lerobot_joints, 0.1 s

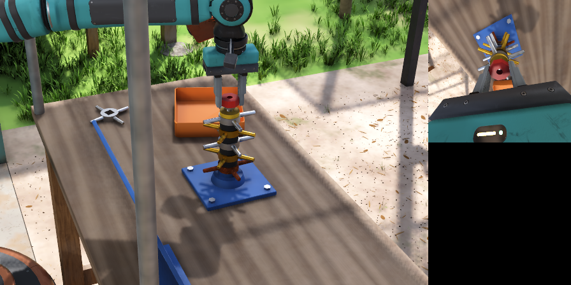R joints 25 9 78 0 93 -103, 682 -284 221, 0 0 -100, -98 20 0, 38. Camera 103 -1528 951, 34 78 -52, 92 -40 1
{"j1.pos": 24.6, "j2.pos": 8.6, "j3.pos": 78.0, "j4.pos": 0.1, "j5.pos": 93.0, "j6.pos": -102.8, "grip.pos": 35}

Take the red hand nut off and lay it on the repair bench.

{"j1.pos": 24.6, "j2.pos": 8.7, "j3.pos": 77.8, "j4.pos": 0.0, "j5.pos": 93.4, "j6.pos": -139.8, "grip.pos": 24}
